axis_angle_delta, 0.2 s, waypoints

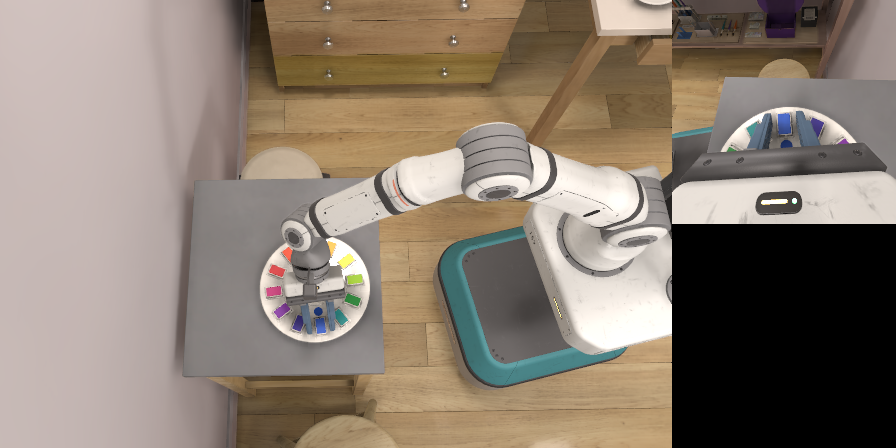R 657 41 834, 5 66 -75, 100 -9 -1, 34. Base. Camera 675 260 2072, -7 -32 -95, -97 24 0

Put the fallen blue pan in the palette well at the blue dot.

position: -0.1 -0.1 0.6
base: 0.0 0.0 0.0
